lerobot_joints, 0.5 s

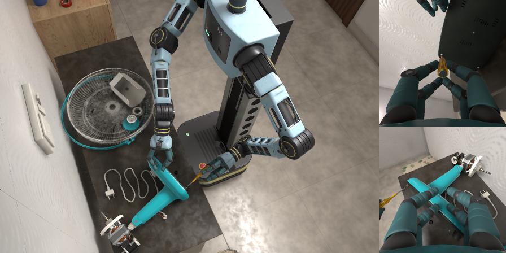R joints 55 -18 -86 54 -137 38 -73, 462 292 969, 32 63 -70, 88 -47 -1, 14, tips 19 -15 131, 19 15 131, -19 15 131, -19 -14 130. L joints -28 65 -54 105 -84 -81 168, 293 382 912, 97 23 -11, 0 -42 -91, 8, tips 19 11 131, 19 -13 131, -19 -6 130, -19 5 130. Torso joints 835. Camera 596 772 2234, -22 -42 -88, -92 39 4
{"right_j1.pos": 55.0, "right_j2.pos": -17.5, "right_j3.pos": -85.6, "right_j4.pos": 53.9, "right_j5.pos": -137.1, "right_j6.pos": 38.1, "right_j7.pos": -73.4, "right_grip.pos": 12, "right_thumb_x.pos": 18.6, "right_thumb_y.pos": -14.6, "right_thumb_z.pos": 131.2, "right_index_x.pos": 18.6, "right_index_y.pos": 15.2, "right_index_z.pos": 131.1, "right_middle_x.pos": -18.6, "right_middle_y.pos": 15.2, "right_middle_z.pos": 131.1, "right_ring_x.pos": -18.6, "right_ring_y.pos": -13.7, "right_ring_z.pos": 130.4, "left_j1.pos": -28.5, "left_j2.pos": 65.4, "left_j3.pos": -54.1, "left_j4.pos": 104.6, "left_j5.pos": -84.0, "left_j6.pos": -80.8, "left_j7.pos": 167.7, "left_grip.pos": 7, "left_thumb_x.pos": 18.6, "left_thumb_y.pos": 11.3, "left_thumb_z.pos": 131.5, "left_index_x.pos": 18.6, "left_index_y.pos": -12.7, "left_index_z.pos": 131.1, "left_middle_x.pos": -18.6, "left_middle_y.pos": -5.7, "left_middle_z.pos": 130.1, "left_ring_x.pos": -18.6, "left_ring_y.pos": 5.2, "left_ring_z.pos": 130.3, "t1.pos": 835.4}

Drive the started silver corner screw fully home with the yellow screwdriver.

{"right_j1.pos": 54.7, "right_j2.pos": -18.1, "right_j3.pos": -85.8, "right_j4.pos": 52.7, "right_j5.pos": -137.2, "right_j6.pos": 37.7, "right_j7.pos": -73.7, "right_grip.pos": 12, "right_thumb_x.pos": 18.6, "right_thumb_y.pos": -14.8, "right_thumb_z.pos": 131.3, "right_index_x.pos": 18.6, "right_index_y.pos": 15.4, "right_index_z.pos": 131.4, "right_middle_x.pos": -18.6, "right_middle_y.pos": 15.4, "right_middle_z.pos": 131.4, "right_ring_x.pos": -18.6, "right_ring_y.pos": -24.8, "right_ring_z.pos": 134.0, "left_j1.pos": -28.1, "left_j2.pos": 65.6, "left_j3.pos": -53.8, "left_j4.pos": 104.4, "left_j5.pos": -83.6, "left_j6.pos": -80.2, "left_j7.pos": 167.9, "left_grip.pos": 0, "left_thumb_x.pos": 18.7, "left_thumb_y.pos": 0.1, "left_thumb_z.pos": 127.1, "left_index_x.pos": 19.6, "left_index_y.pos": 5.3, "left_index_z.pos": 123.1, "left_middle_x.pos": -18.6, "left_middle_y.pos": 9.0, "left_middle_z.pos": 122.8, "left_ring_x.pos": -18.6, "left_ring_y.pos": -9.3, "left_ring_z.pos": 123.0, "t1.pos": 835.0}
